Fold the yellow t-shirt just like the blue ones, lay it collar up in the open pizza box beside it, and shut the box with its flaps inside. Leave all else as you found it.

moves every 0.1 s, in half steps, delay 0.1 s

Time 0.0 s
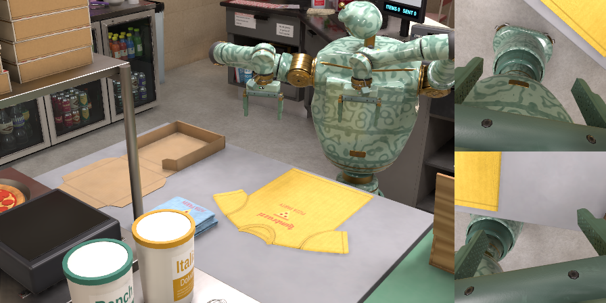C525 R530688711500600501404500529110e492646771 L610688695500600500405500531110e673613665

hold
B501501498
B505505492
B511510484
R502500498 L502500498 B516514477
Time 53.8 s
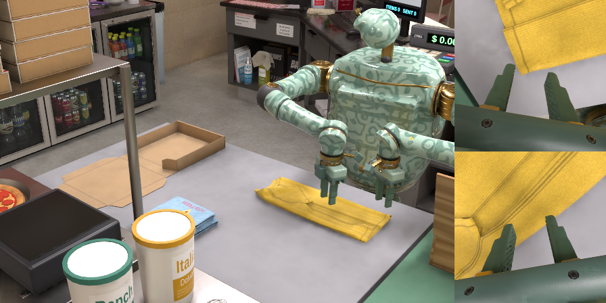C525 R578723621500600501541501409038e536659679 L618725624500600500460500592038e683673594

R539518444498464500500 L504512507500466500500
R541520444498464500503 L503514505500466500503e502506500
R544524447498468500500 L503516505500466500500e502512502
R545526447498470500500 L503516505500468500500
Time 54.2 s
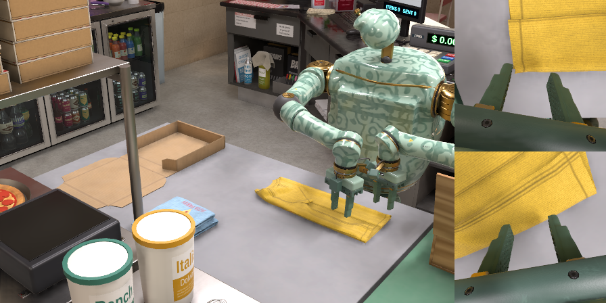C525 R587727609500600501563501422044e550666671 L618729626500600500438500579044e683674594

R543524454498472500500 L501514504498472500500
R539522463498476500500 L501512504500476500500
R529516473498484500500 L498510502500484502500
R517508484498492502500 L500506502500490500500
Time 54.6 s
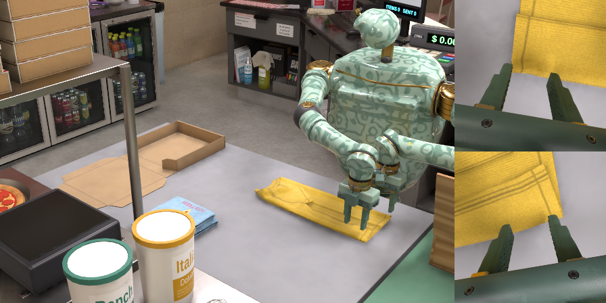C525 R595732601500600501575500434044e565670666 L618731626500600500425500567044e683675594

R507504494 L500502502
hold
R500500500
hold
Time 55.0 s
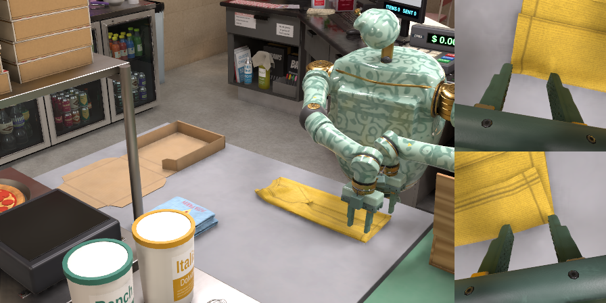C525 R596733600500600500576501435044e567671666 L618732626501600500424500565044e683675594

hold
R504504501 L498504500
R506510501 L494510501
R508520500 L492520502
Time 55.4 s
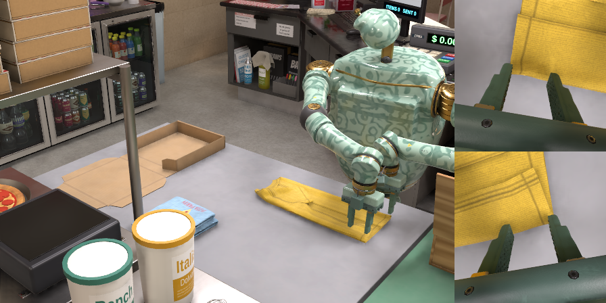C525 R596734600500600500576501435044e568671666 L618733626501600500424500565044e683676594

R506524501 L494526501
R504526501 L496526501
R502522500 L500522500
R500516500 L500516502
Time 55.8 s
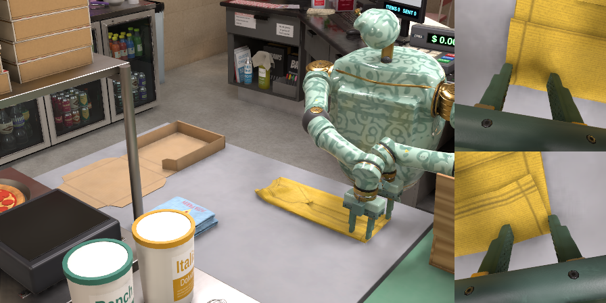C525 R597739600500600500576500435044e570674666 L617738626501600500424500565044e682680595

R500510502 L500510502
hold
R500506500
hold
hold
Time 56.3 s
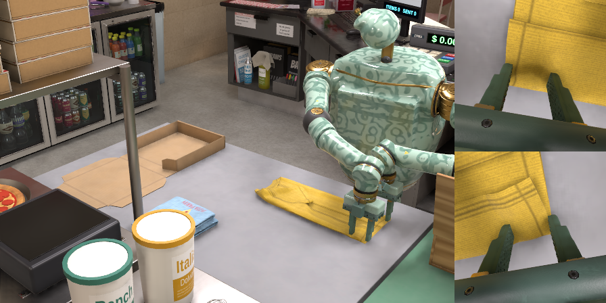C525 R597740600500600500576500435044e570675666 L617739626500600500424500565044e682680595

R500506500500498500496 L500504502500500500496
hold
hold
hold
R498506502502500500495 L502504500502500500495
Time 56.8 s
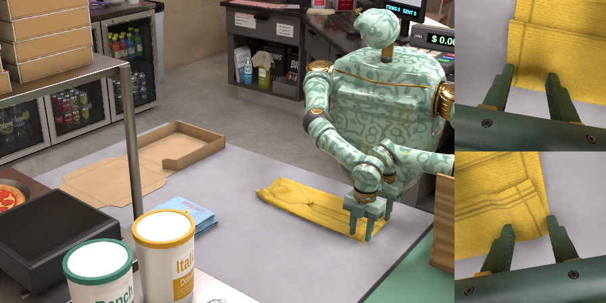C525 R597740599500600499576500435040e570675666 L617739626500600499424500565040e682680595

hold
hold
hold
R500506502500500500495 L500504500500500500496
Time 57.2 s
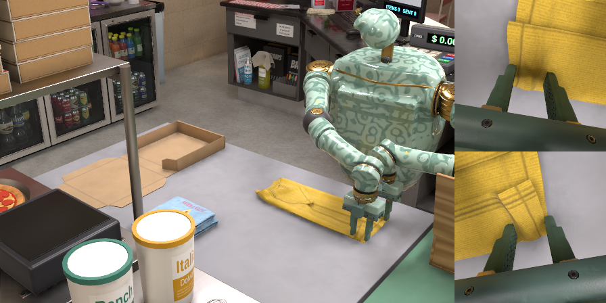C525 R597740600500600500576500435035e570675666 L617739626500600500424500565035e682680595

hold
hold
hold
R498506500500500502495 L502504500500500500494
hold
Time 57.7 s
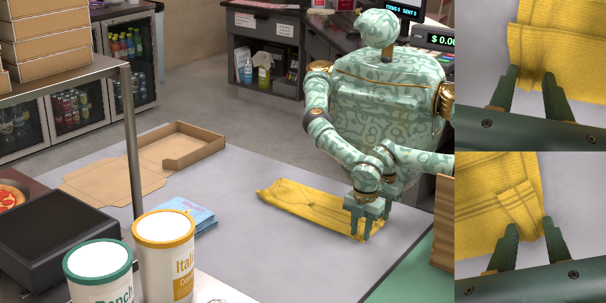C525 R597740600500600500576500435026e570675666 L617739626500600500424500565026e682680595

hold
R500506502 L500504502
R500506502502500500495 L500504502500500500496
hold
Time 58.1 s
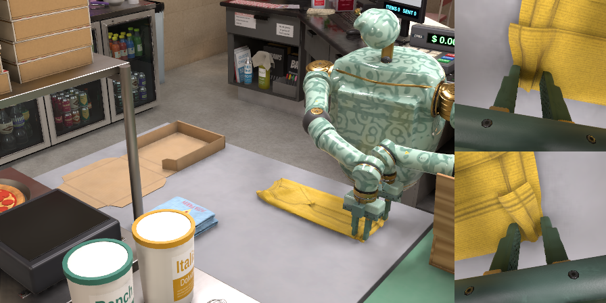C525 R597740600500600500576500435022e570675666 L617739626500600500424500565022e682680595

R500506500500500500500
hold
R498506502500500500495 L502504500502500498495
hold
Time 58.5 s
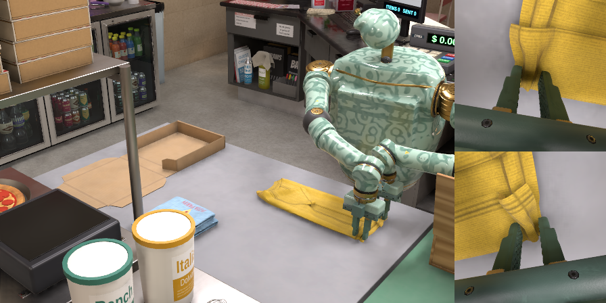C525 R597740600500600500576500435017e570675666 L617739626500600500424500565018e682680595

hold
hold
R500506500502500500494 L500504500500498500495
hold
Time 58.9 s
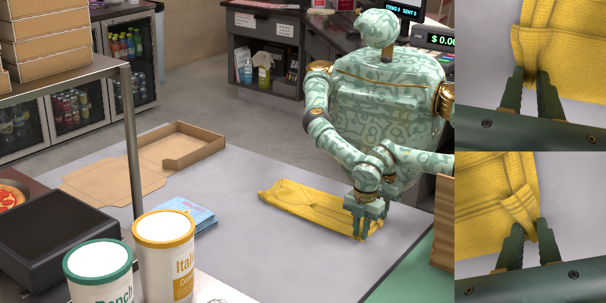C525 R597740600500600500576500435013e570675666 L617739626500600500424500565013e682680595

R500506500500500500500 L500504502500500500500
hold
hold
R500500500 L500500500
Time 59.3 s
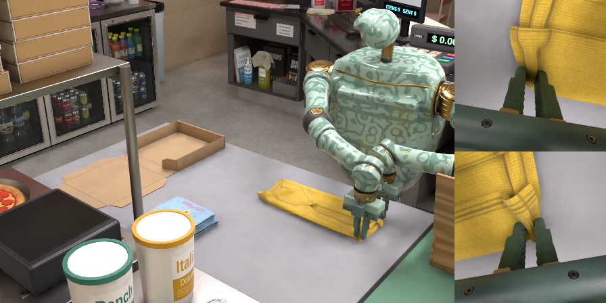C525 R597740600500600500576500435013e570675666 L617739626500600499424500565013e682680595

hold
hold
hold
hold
R500502500500500500494 L500502500500500500494
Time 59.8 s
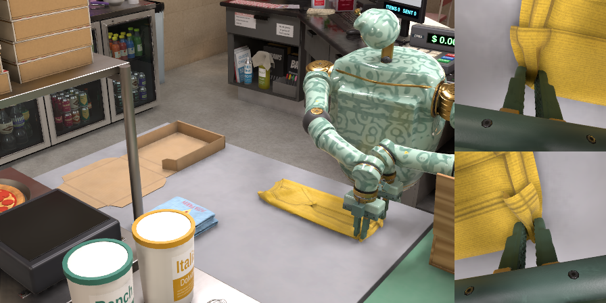C525 R597739599500600500576500435012e570675666 L617739626500600500424500565013e682680595

R500502500500500500494 L500500500500500500494
hold
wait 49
R500498502 L500496500
R500490502 L500490502
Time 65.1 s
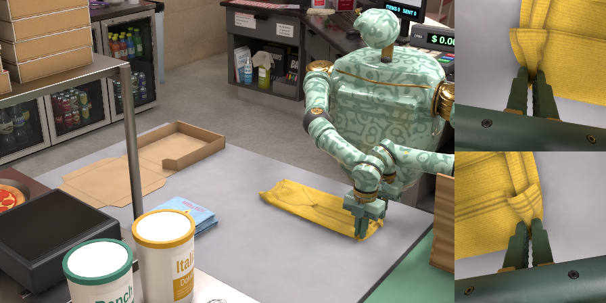C525 R597739599500600500576500435006e570675666 L617739626500600500424500565008e682680595

R498478502 L498476502
R497466505500500498500 L497466505
R494456508498500498500 L493456506498500498500
R490452508498500498500 L492452508
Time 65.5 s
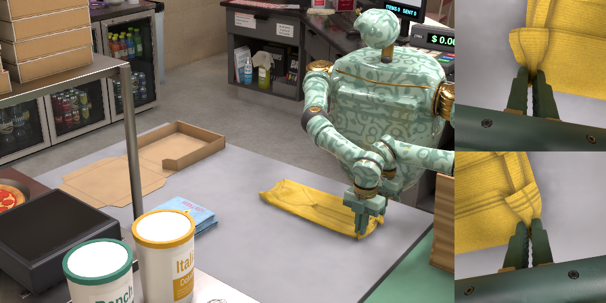C525 R597734600500600499576499435006e566671666 L616733627500600500424500565008e680675594

R488450509497500497500 L488450511497500497500
R489452513 L488452511497500497500
R485452516497500497500 L485452514497500497500
R483454516497500495500 L483454516497500495500
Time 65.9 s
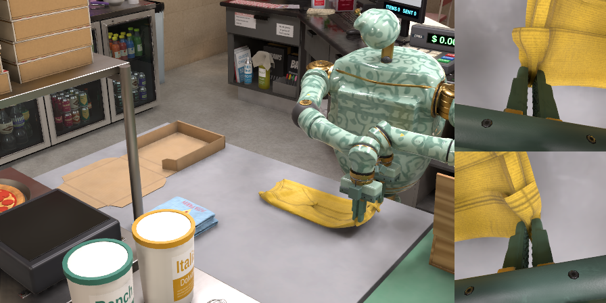C525 R594724602502600497576497435006e558666668 L614723629502600497424504565008e674666593

R481456517497500495500 L481456517497500495500
R480460519497500495500 L480458519497500495500e459464507
R478460519497500495500 L478460521497500495500
R476462522497500495500 L474462522495500495500
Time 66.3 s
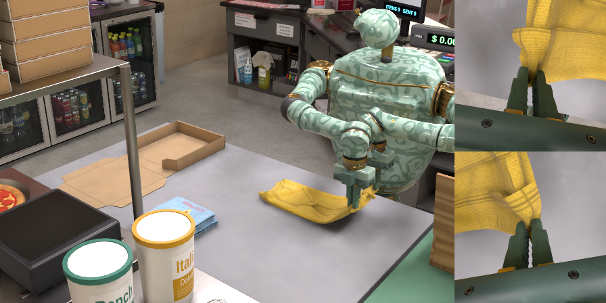C525 R590714606506600494576492435006e548662672 L610714632506600495424508565008e665657595

R473466525495500495500 L473466525494500493500
R471470527494500493500 L473468525494500493500
R473476525496500493500e457486528 L475474524495500495500
R476480522497500495500 L476480522495500495500
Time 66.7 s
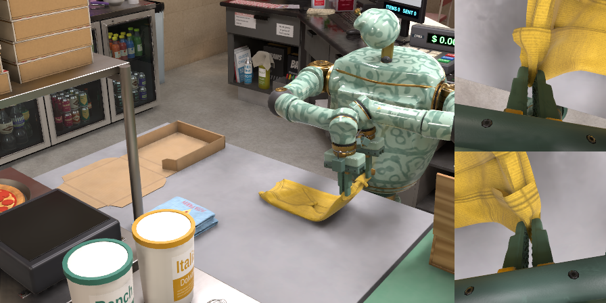C525 R584708611511599490575486436006e539660678 L604707637511599490425514564008e654648599

R483486516497500497500 L483486514
R490492510 L490492510
R497496505500500498500
hold
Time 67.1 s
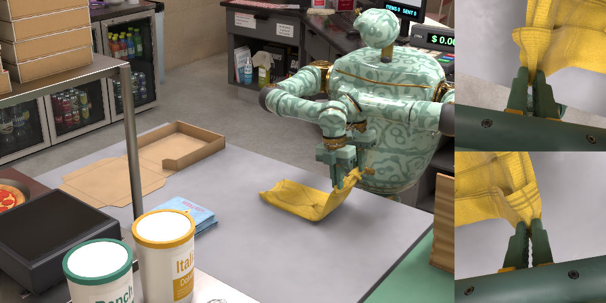C525 R581705614513599489575483436006e535659681 L601705640513599489425517564008e650646601

hold
L500498502498500498500
hold
hold
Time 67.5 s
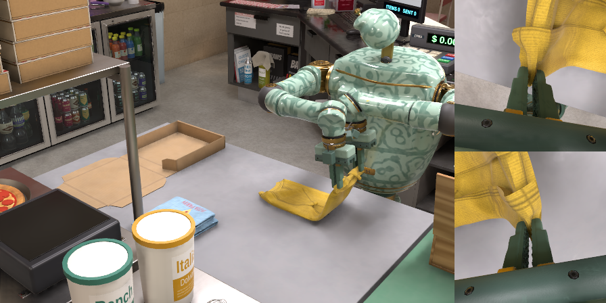C525 R580705614513598489575482436006e535659681 L601704640513598488425518564008e649645601

L500500500
B500499500
B499493500
R500500502 B498482500
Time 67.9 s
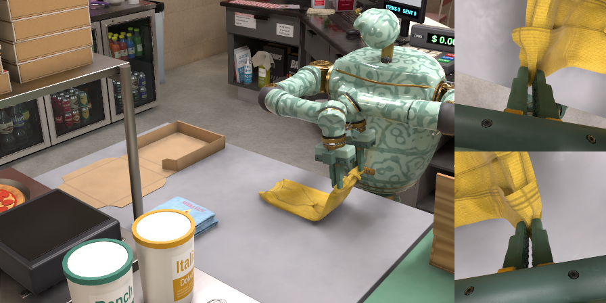C525 R580705614513599489575483436006e534659682 L600705640513598488425518564008e649645602

B498470500
B497459499
B496452499
B495449500
